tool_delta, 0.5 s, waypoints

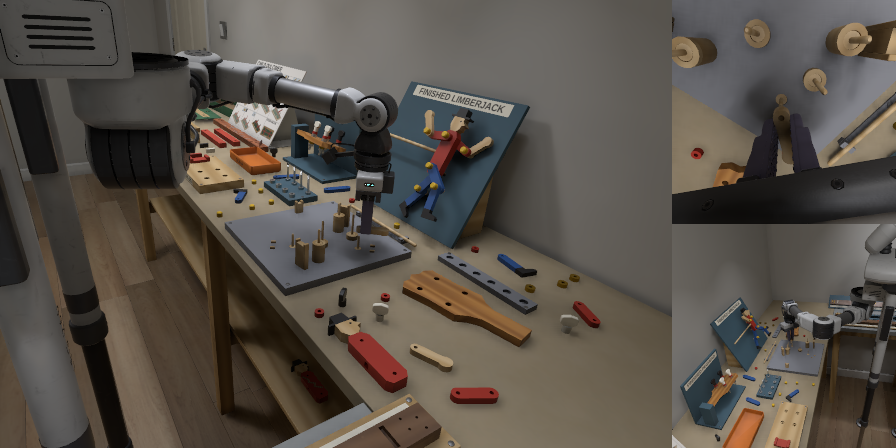R 81 371 789, 0 100 0, 12 0 99, 14. Base. Camera 440, 2 43 90, 100 -5 0

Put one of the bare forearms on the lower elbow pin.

R501499512500500500486 B500500500
